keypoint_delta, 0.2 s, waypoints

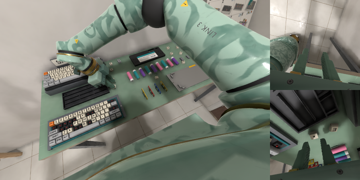R -114 398 268, 44 90 5, -11 0 99, 25. L -504 319 -44, 0 100 0, -41 0 91, 30. Base. Head -24 60. Camera 440, 0 87 50, 100 0 0

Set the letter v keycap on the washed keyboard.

R500503500499500501499500500 L500500500 B500500500 E500500
